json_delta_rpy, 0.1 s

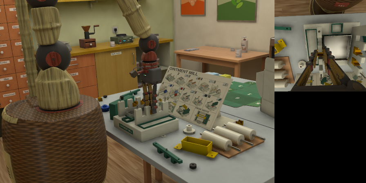R 399 -87 822, 0 0 -100, -10 100 0, 19. Base. Camera -219 -1152 1254, 44 85 -28, 88 -47 -6

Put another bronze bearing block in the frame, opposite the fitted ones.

{"arm": {"position": {"x": 0.2, "y": -0.1, "z": 1.5}, "grip": 0.06}}
